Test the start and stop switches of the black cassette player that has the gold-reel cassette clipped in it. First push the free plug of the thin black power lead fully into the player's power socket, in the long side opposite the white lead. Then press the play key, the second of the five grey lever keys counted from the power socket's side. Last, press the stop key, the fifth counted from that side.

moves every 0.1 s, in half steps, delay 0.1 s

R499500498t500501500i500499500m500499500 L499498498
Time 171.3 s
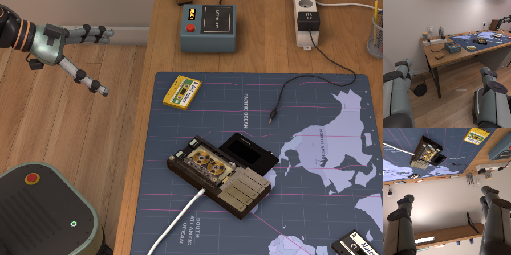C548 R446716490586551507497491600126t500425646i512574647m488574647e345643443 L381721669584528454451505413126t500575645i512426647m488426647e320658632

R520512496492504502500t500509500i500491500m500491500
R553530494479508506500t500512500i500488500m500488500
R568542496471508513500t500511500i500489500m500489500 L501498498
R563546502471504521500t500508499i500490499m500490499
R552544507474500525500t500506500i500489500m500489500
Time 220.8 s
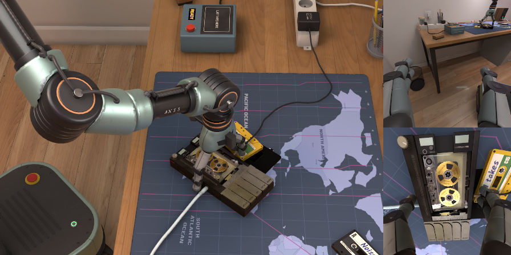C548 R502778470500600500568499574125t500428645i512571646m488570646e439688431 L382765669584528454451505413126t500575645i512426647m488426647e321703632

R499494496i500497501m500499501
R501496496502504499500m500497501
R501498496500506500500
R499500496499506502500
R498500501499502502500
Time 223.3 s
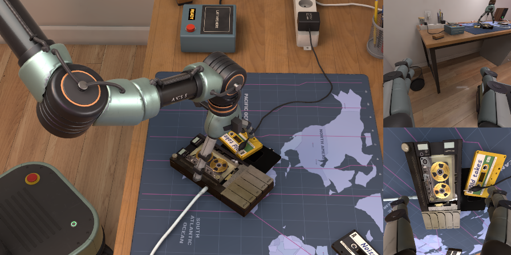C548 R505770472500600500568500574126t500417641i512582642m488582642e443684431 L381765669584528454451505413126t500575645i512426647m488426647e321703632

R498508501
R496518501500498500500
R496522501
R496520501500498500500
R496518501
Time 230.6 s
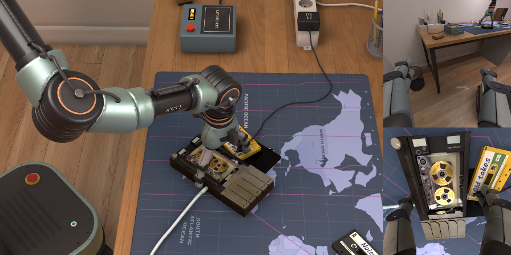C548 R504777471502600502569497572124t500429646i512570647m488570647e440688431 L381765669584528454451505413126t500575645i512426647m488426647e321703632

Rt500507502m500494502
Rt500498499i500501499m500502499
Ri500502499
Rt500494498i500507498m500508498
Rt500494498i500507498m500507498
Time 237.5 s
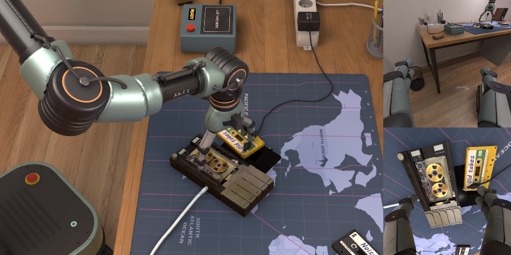C548 R507767474501600502582499557109t500436646i512563647m488562647e444684432 L381765669584528454451505413126t500575645i512426647m488426647e321703632

R511502509502532499500t500506500i500489500m500488500
R509502510502532499500t500506500i500488500m500488500
R510500512502534499500t500507499i500489499m500488495
R510502512502534499500t500507500i500489494m500488491
R509502510502534499500t500508500i500488489m500487485
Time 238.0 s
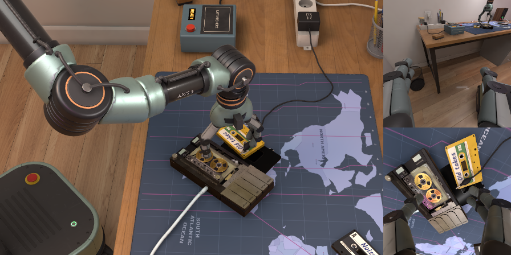C548 R510768477501600503596498528080t500447645i512546646m488542644e444689436 L381765669584528454451505413126t500575645i512426647m488426647e320703632

R509502510502532499500t500509498i500487485m500489488
R510502512502532499500t500509494i500489489m500490493
R509502510502532499500t500510491i500490495m500490498
R512502511502534499500t500511488i500490499m500495500
R511502509502534501500t500511489i500495500m500495500
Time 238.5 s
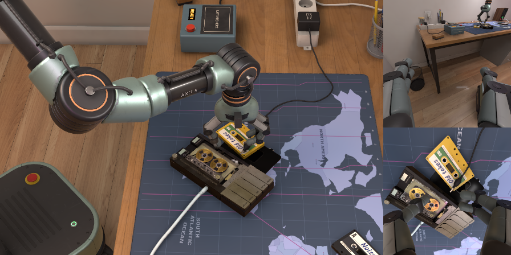C548 R514769480502600505600498497048t500461639i512527631m488525631e445694440 L381765669584528454451505413126t500575645i512426647m488426647e320703632

R509502510502532501500t500509493i500495500m500496500
R510502512502532499500t500507497
R509504510502534499500t500505500
R509504510504534499500t500506500
R509504510502532499500i500499499m500499499
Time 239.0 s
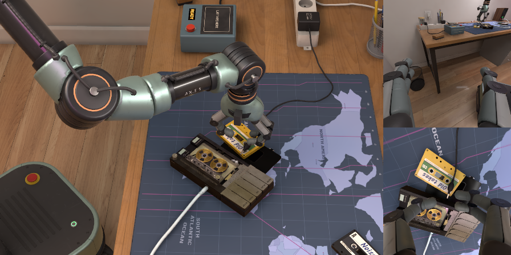C548 R517771483503600506594499466029t500474630i512521631m488520631e445697445 L381765669584528454451505413126t500575645i512426647m488426647e320703632

R510504512502532499500t500507497i500496498m500496498
R510504512502532499500t500500499i500499500m500499500
R506504505502520499500t500504499i500496499m500496499
Rt500499502i500501501m500502501
hold
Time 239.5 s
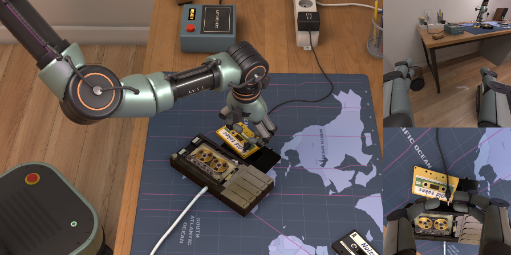C548 R520772486505600507583500444021t500480628i512518630m488517630e446699448 L382766669584528454451505413126t500575645i512426647m488426647e320703632

Rt500499501
R499500498498500501500
R501518498491502505500i500501500
R502534499486504510500
R499530502490504507500
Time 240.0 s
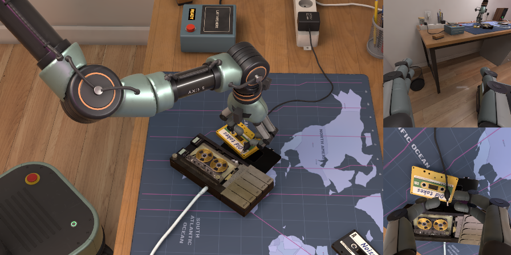C548 R520775485502600503582500443024t500479630i512520631m488520630e447702455 L381765669584528454451505413126t500575645i512426647m488426647e320703632

R498518501
R497514497
R498512499
R498506501
hold
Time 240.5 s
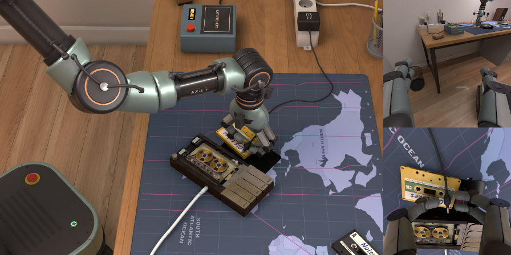C548 R520781485500600500581500442024t500479630i512520631m488520630e447704458 L381765669584528454451505413126t500575645i512426647m488426647e320703632

hold
hold
Rt500505500i500496500m500496500
Ri500495500m500495500
Rt500505500i500495500m500495500
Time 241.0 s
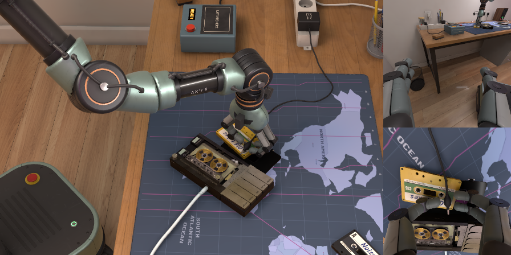C548 R520781486500600500581500442018t500482630i512517631m488517630e447704458 L381765669584528454451505413126t500575645i512426647m488426647e320703632

Rt500503500i500495500m500495500
Rt500503500i500495500m500495500
Rt500503500i500495500m500495500
Rt500503500i500495500m500495500
Rt500501500i500495500m500499500
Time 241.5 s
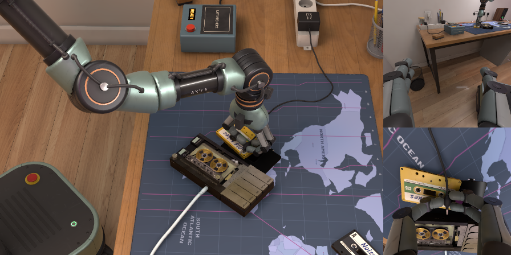C548 R520781486500600500581500442007t500486630i512510631m488511631e447704458 L381765669584528454451505413126t500575645i512426647m488426647e320703632

Rt500500499i500499499m500499499
Rt500503497i500498498m500497498
Rt500506496i500497497m500495497
hold
Rt500506497i500496498m500495498
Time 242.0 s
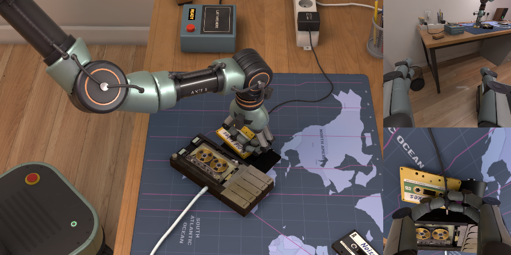C548 R520781486500600500581500442006t500487629i512509630m488510630e447704458 L381766669584528454451505413126t500575645i512426647m488426647e320703632

hold
Ri500495498
Rm500494497
hold
hold
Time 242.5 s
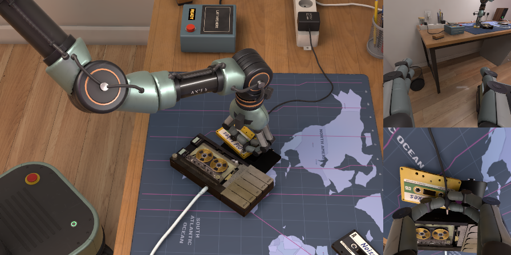C548 R520781486500600500581500442006t500487629i512509631m488510631e447704458 L381765669584528454451505413126t500575645i512426647m488426647e320703632

hold
hold
R500498500
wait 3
R498490499t500510495i500492495m500491495
R498482499t500514491i500488492m500487492
R499480498t500515491
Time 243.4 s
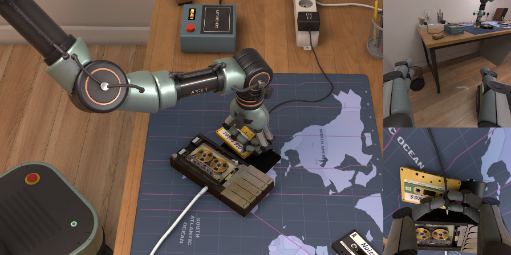C548 R520780486500600500581500442005t500487629i512509631m488510631e447703458 L381766669584528454451505413126t500575645i512426647m488426647e320703632

R499480498m500486492
R498478499
R498480499i500487492
hold
hold
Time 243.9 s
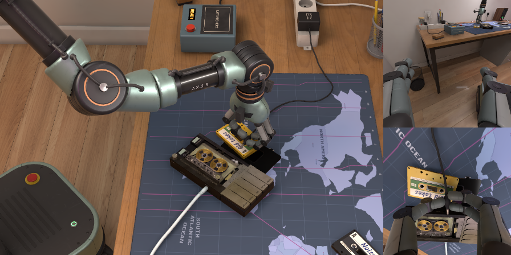C548 R520775486500600500581500442005t500488629i512509631m488511631e448702455 L381765669584528454451505413126t500575645i512426647m488426647e320703632

R498496501
hold
R499498498
R497498497
R486496488502506499500
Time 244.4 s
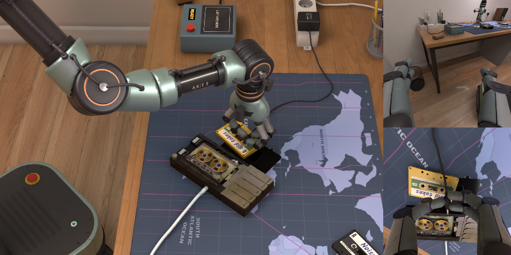C548 R520775486500600500581500442005t500488629i512509631m488511631e448702455 L381765669584528454451505413126t500575645i512426647m488426647e320703632

R474496477503512497500
R468496470505514494500
R467496474505514496500
R479496485
hold
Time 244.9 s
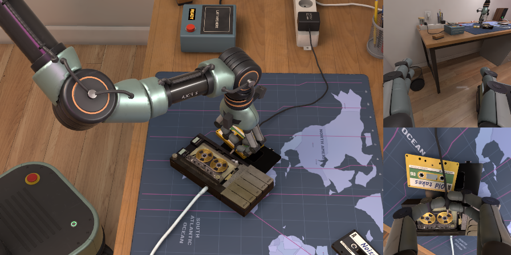C548 R513774480503600502575499434005t500488629i512509631m488510631e443697442 L381765669584528454451505413126t500575645i512426647m488426647e320703632

R510498512
R519500521
R520502523
R515508516
R507514508
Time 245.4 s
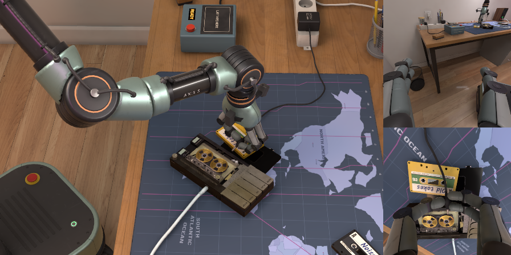C548 R517775484502600503575500434005t500488629i512509631m488510631e445700450 L382766669584528454451505413126t500575645i512426647m488426647e321703632

R501520504
R498520501
R497518497
R497510497
hold
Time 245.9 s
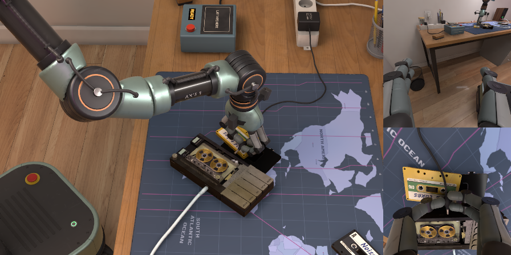C548 R517780485502600503575500434005t500488629i512509631m488510631e445703453 L381766669584528454451505413126t500575645i512426647m488426647e320703632

hold
hold
R495500497
R494502495
R494500495m500485491
R494500494
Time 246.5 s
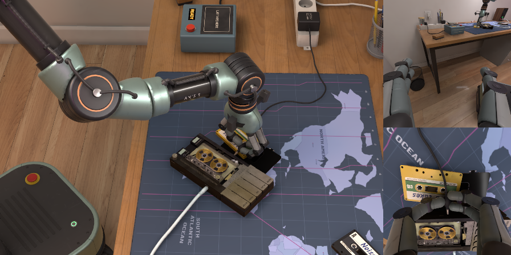C548 R517781484503600503575500434005t500488629i512509631m488510631e444703452 L381765669584528454451505413126t500575645i512426647m488426647e320703632

R494500494
R494498494
R494498494
hold
hold
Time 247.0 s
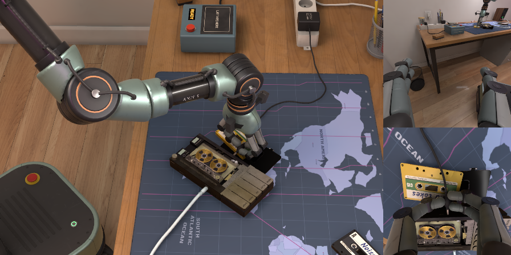C548 R516781484503600503575500434005t500488629i512509631m488510631e444702451 L382766669584528454451505413126t500575645i512426647m488426647e320703632

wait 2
R499498498501500498500
R501498502503500497500
R501498502505500496500
R500498500505500496500
R498498499503500497500
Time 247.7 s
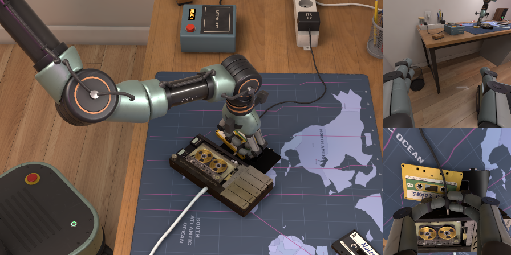C548 R516781484505600505575500434005t500488629i512509631m488510631e443702449 L381765669584528454451505413126t500575645i512426647m488426647e320703632

R497498497
R496498495
R494498495
R494498495
R494500494
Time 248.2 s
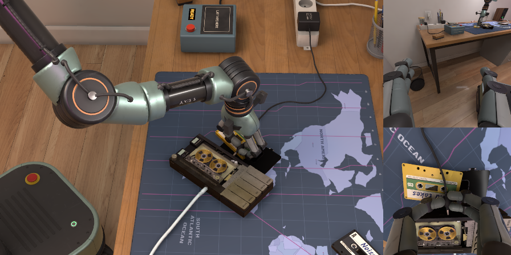C548 R516780484506600506575500434005t500488629i512509631m488510631e443701448 L381766669584528454451505413126t500575645i512426647m488426647e320703632

R494500494499500502500
hold
hold
R497498497
R497498497499500498500
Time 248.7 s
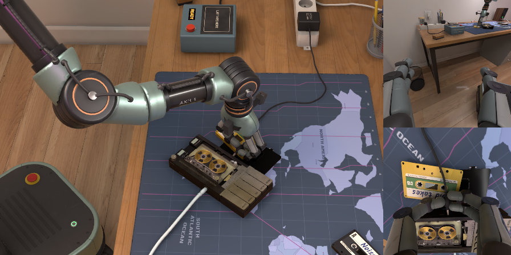C548 R516781483505600506575500434005t500488629i512509631m488510631e443701448 L382766669584528454451505413126t500575645i512426647m488426647e320703632

R496498499493494496500
R494500500486490494500
R495500497486494496500
R497502497490502501500
R501500496498510509500
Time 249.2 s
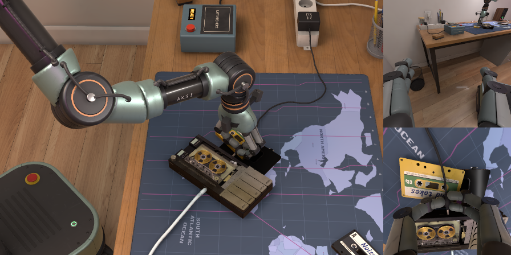C548 R515781483507600497577492437005t500488629i512509631m488510631e442704450 L381766669584528454451505413126t500575645i512426647m488426647e320703632

R500500494509516516500
R500500494517514516500
R500498494519508509500
R498496494514500498500
R495496497507492489500
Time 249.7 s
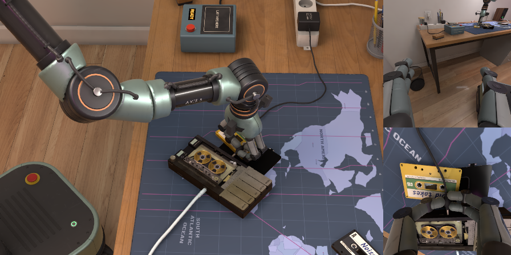C548 R516781483499600509571507430005t500488630i512509631m488510631e445701450 L382766669584528454451505413126t500575645i512426647m488426647e320703632

R494496500493486485500
R494500500483484484500t500514492m500485490
R496502499484494494500
R499502498491504505500
R499500498500506508500
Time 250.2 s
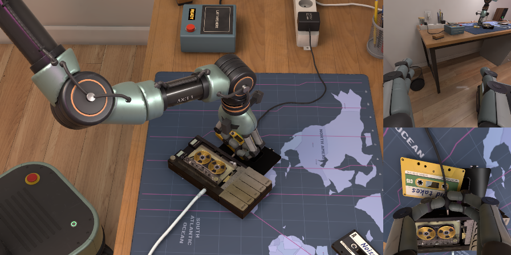C548 R515781483505600500576496435005t500488630i512509631m488510631e442703450 L381766669584528454451505413126t500575645i512426647m488426647e320703632

R499498496507504504500
hold
R497498497502502501500
R498498499
R498498499500500500500
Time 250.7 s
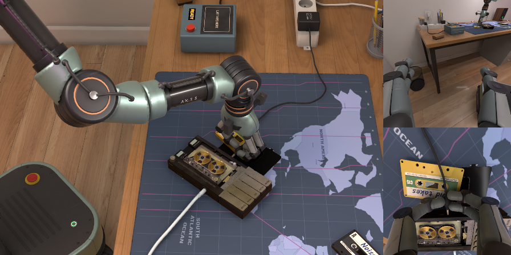C548 R515781483503600503575500433005t500488630i512508631m488510631e443702449 L381766669584528454451505413126t500575645i512426647m488426647e320703632

hold
R500498500501500498500
R500498500505500496500
R500498500508500493500
R500498500510500491500
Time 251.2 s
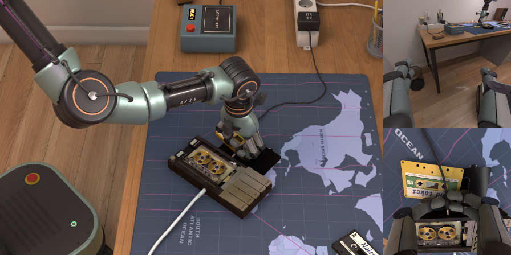C548 R516781483505600506575500434005t500488630i512508631m488510631e442701447 L381766669584528454451505413126t500575645i512426647m488426647e320703632

R498498499
hold
R497498497
R497498497
R494498495
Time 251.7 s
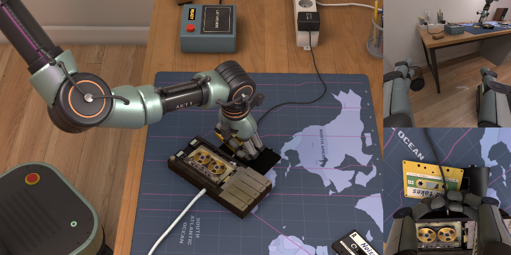C548 R515781483508599509575500434005t500488630i512508631m488510631e441700445 L381766669584528454451505413126t500575645i512426647m488426647e320703632

hold
R494500495498500501500
hold
hold
R501498502501500502500
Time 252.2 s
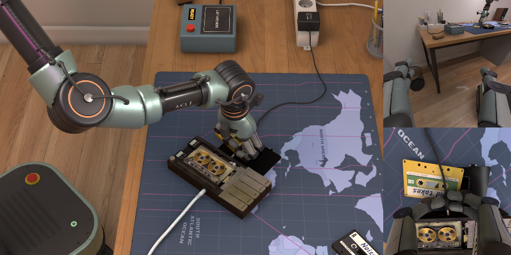C548 R515781483508599508575499434004t500488630i512508631m488510631e441700444 L382766669584528454451505413126t500575645i512426647m488426647e320703632

R504498507499500502500
R507498510
R507498510498500501500
R504498505
R501498502
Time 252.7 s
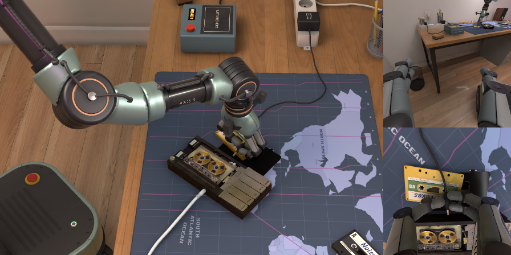C548 R517781485506600507575500434004t500488630i512508631m488510631e443702449 L382766669584528454451505413126t500575645i512426647m488426647e320703632

hold
hold
R499502498495500504500
R499506498492500507500
R497504497494500506500
R494504494
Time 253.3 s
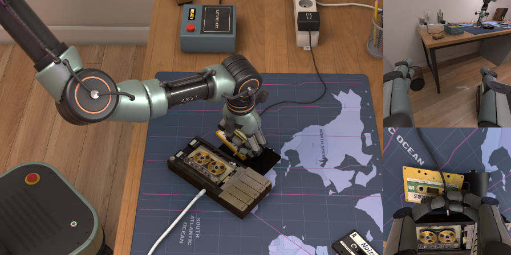C548 R517781485504600503575499434005t500488630i512508631m488510631e444703452 L381765669584528454451505413126t500575645i512426647m488426647e320703632

R491504492
R491504490
R491504490502500499500
R493502492
R493502492502500499500
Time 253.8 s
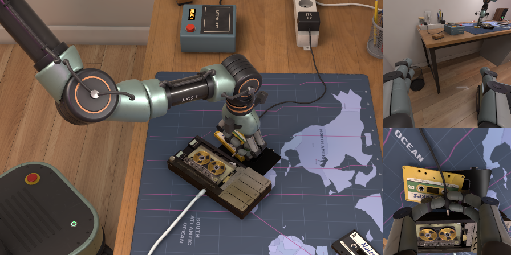C548 R516781483503600503575500434005t500488630i512508631m488510631e443702450 L381765669584528454451505413126t500575645i512426647m488426647e320703632

R494500494503500497500
R494500494505500496500
R494500494505500496500
hold
hold
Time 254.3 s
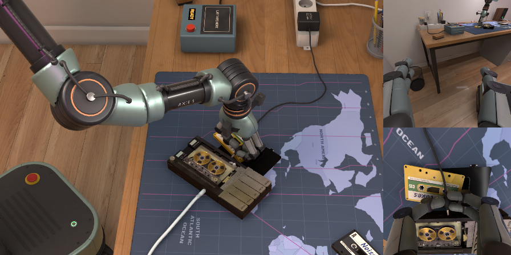C548 R515781483506600507575500434004t500488630i512508631m488510631e442701446 L381766669584528454451505413126t500575645i512426647m488426647e320703632

hold
Rt500507497i500493496m500492495
Rt500500501i500499500m500499500
Rt500498500i500502500m500501500
R497500497t500497500i500503500m500503500
Rt500496500i500504500m500504500
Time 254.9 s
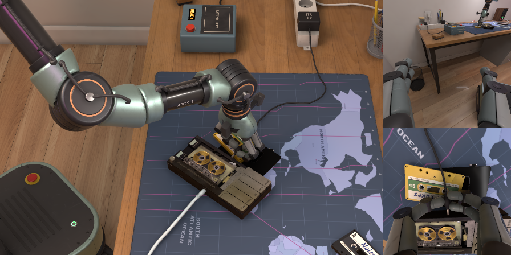C548 R515781482506600507575500434007t500486630i512509631m488511631e442701446 L381765669584528454451505413126t500575645i512426647m488426647e320703632

Rt500492501i500510500m500508500
Rt500493500m500508500
Rt500496499
hold
Rt500501499
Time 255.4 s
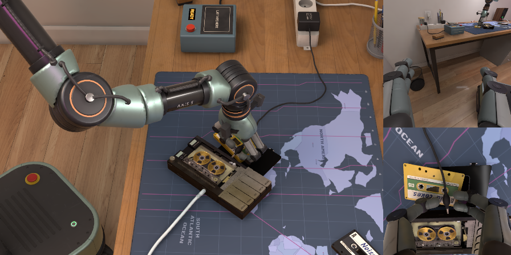C548 R515781482506600507575500434024t500479629i512520631m488520631e442701446 L381765669584528454451505413126t500575645i512426647m488426647e320703632

R498498499
Ri500500499
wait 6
R500490500
R500476500
R498466499
R497464497
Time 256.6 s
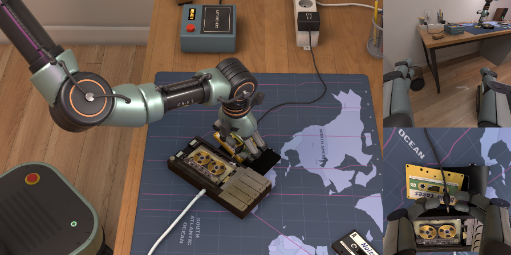C548 R515778482506600507575500434024t500479629i512520630m488520631e442698444 L381765669584528454451505413126t500575645i512426647m488426647e320703632

R498464499
R498464501
R498472501
R499484498
hold
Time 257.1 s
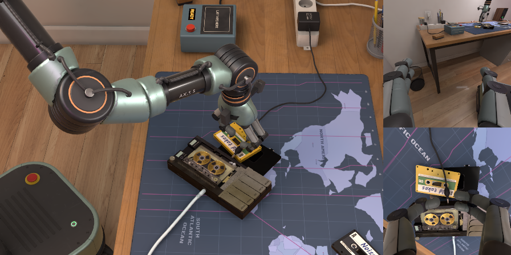C548 R515770482506600507575500434024t500479629i512520630m488521631e444693440 L381765669584528454451505413126t500575645i512426647m488426647e320703632

hold
hold
Rt500496503i500504503m500503502
Rt500478511i500522512m500521511
Rt500448510i500553511m500552511
Rt500431496i500571497m500570497
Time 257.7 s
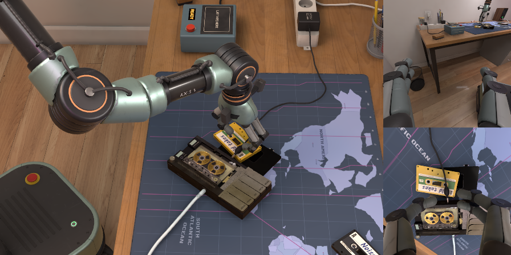C548 R515770482506600507575500434069t500456640i512543643m488543643e444693440 L381765669584528454451505413126t500575645i512426647m488426647e320703632

Rt500442486i500560486m500560486
Rt500467485
Rt500487491
hold
hold
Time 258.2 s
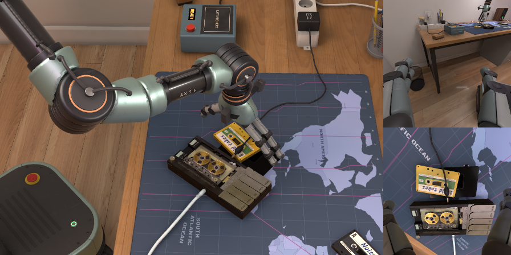C548 R515770482506600507575500434126t500398626i512602629m488602629e444693440 L381765669584528454451505413126t500575645i512426647m488426647e320703632

R494496495501516502500t500508507i500491505m500491505
R489494493502530506500t500512510i500487508m500487508
R488494489502534508500t500512510m500488507
R488494489502536508500t500512509i500489507m500489507
R489496491502536506500t500511508i500488508m500488508
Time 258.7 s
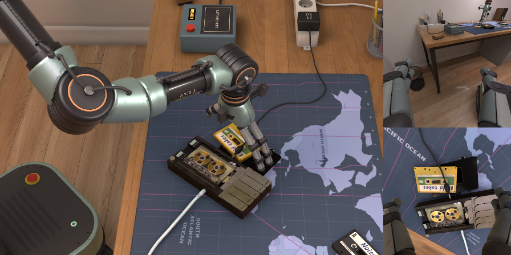C548 R513769480503600507556504418126t500411637i512589637m488588638e444691438 L381765669584528454451505413126t500575645i512426647m488426647e320703632

R489496491502536506500t500502501i500497502m500497502
R488496489502536508500t500512505i500488505m500489505
R488496489502536508500t500504502i500495503m500495503
R489498491502534508500t500501501i500497502m500497502
R489496491502534506500t500498500i500500501m500500501
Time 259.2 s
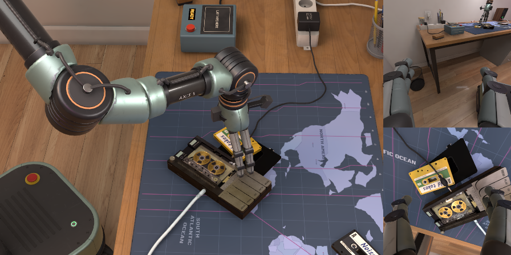C548 R510769478499600509525509404126t500421642i512578644m488578644e444688435 L381765669584528454451505413126t500575645i512426647m488426647e320703632

R488496489500534506500t500501501i500498501m500498501
R488496489502536508500t500517506i500486505m500485505
R488498489502536508500t500501501i500500501m500500501
R489496491502536506500i500503499m500504499
R489498491502534506500
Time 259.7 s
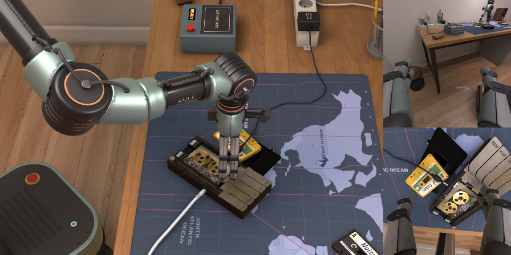C548 R507768476496599511491510401126t500424645i512575646m488575646e444684432 L381765669584528454451505413126t500575645i512426647m488426647e320703632

R489496491502534508500
R488498489502536508500m500501499
R488498489502536508500
R488498489502534508500
R489496491502534506500
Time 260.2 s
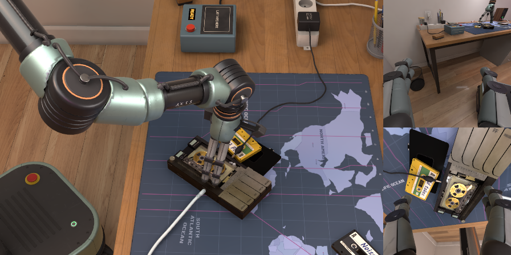C548 R505768473493599515458511410126t500421643i512578645m488578644e444679429 L381765669584528454451505413126t500575645i512426647m488426647e321703632

R488496489502536506500
R486498490502536508500
R487500491502534508500
R489500491502532506500
R492500494501520504500
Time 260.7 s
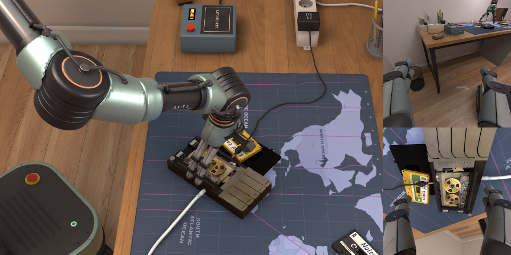C548 R502768471492598519430508429126t500421643i512578645m488578644e445672426 L381765669584528454451505413126t500575645i512426647m488426647e321703632

R497498497
hold
hold
R500504500t500497498i500503498m500503498
R503510503
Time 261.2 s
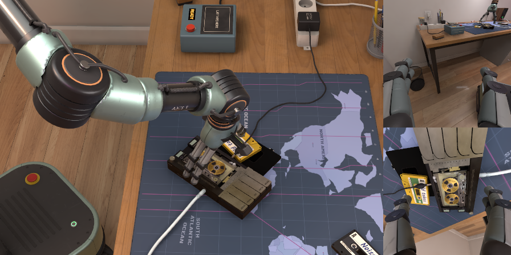C548 R502769471492598519428508431126t500420643i512578644m488578644e445673426 L381765669584528454451505413126t500575645i512426647m488426647e321703632

R503508503m500502499
R500504500
R498516499
R498528499
R498524501
